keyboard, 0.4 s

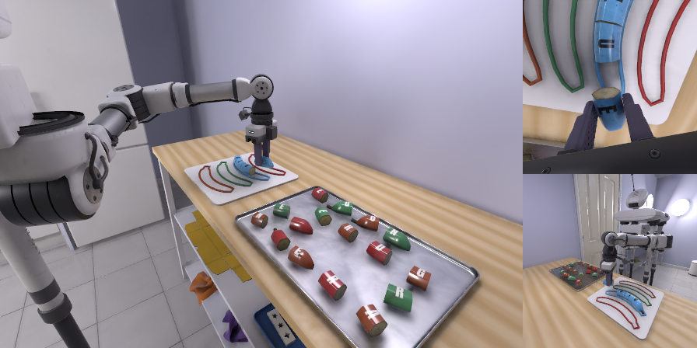R -2 302 734, 0 100 0, 54 0 84, 32. Base. Camera 379, -1 43 90, 100 2 0

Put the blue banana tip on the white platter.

> a13 f8 w15 x1
